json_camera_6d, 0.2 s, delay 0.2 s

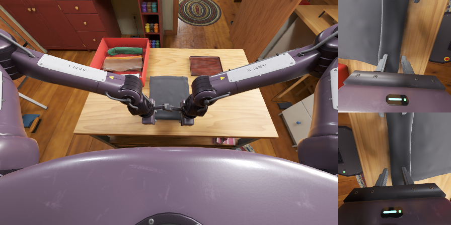R 65 24 632, -14 22 97, 0 -98 22, 39. L -78 18 637, 14 21 97, 1 98 -22, 39. Base. Head 0 63. Camera 604, 0 -46 -89
{"right": {"position": [0.065, 0.024, 0.632], "rotation": [-0.990, -0.030, -0.140, -0.002, -0.975, 0.222], "gripper": 0.039}, "left": {"position": [-0.078, 0.018, 0.637], "rotation": [0.990, -0.038, -0.134, 0.008, 0.976, -0.217], "gripper": 0.039}, "base": [0.000, 0.000, 0.000], "head": [-0.001, 1.100]}

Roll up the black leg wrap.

{"right": {"position": [0.065, 0.027, 0.643], "rotation": [-0.990, -0.031, -0.140, -0.001, -0.975, 0.221], "gripper": 0.039}, "left": {"position": [-0.078, 0.022, 0.648], "rotation": [0.990, -0.038, -0.135, 0.008, 0.976, -0.217], "gripper": 0.039}, "base": [0.000, 0.000, 0.000], "head": [0.000, 1.099]}
